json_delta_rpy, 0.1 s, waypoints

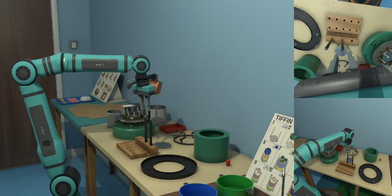R 383 -264 216, 10 0 -99, 0 100 0, 28. Camera -799 -1504 614, 68 71 -20, 72 -70 -2

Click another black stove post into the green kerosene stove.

{"arm": {"position": {"x": 0.0, "y": -0.5, "z": -45.6}, "rotation": {"roll": 0.1, "pitch": -0.2, "yaw": 0.4}}}
